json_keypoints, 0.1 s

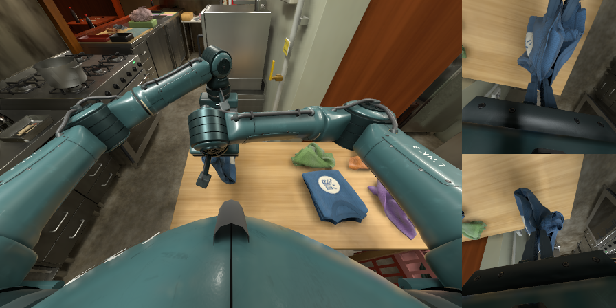R 415 38 1069, 52 0 -85, 0 100 0, 7. L 530 37 1068, -1 0 -100, 0 100 0, 8. Base. Head 0 49. Camera 108 0 1414, 66 0 -75, 0 -100 0
{"right": {"points": [352.4, 37.9, 1170.8, 415.3, 24.0, 1068.7, 415.4, 51.2, 1068.6]}, "left": {"points": [530.7, 36.2, 1187.5, 530.0, 50.5, 1067.5, 529.9, 22.5, 1067.5]}, "base": [0.0, 0.0, 0.000], "head": [0.001, 0.851]}

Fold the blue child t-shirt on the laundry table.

{"right": {"points": [352.1, 37.8, 1171.6, 415.1, 23.7, 1069.5, 415.1, 51.4, 1069.5]}, "left": {"points": [530.6, 36.0, 1188.5, 529.8, 48.7, 1068.6, 529.7, 24.2, 1068.5]}, "base": [0.0, 0.2, 0.000], "head": [0.002, 0.851]}
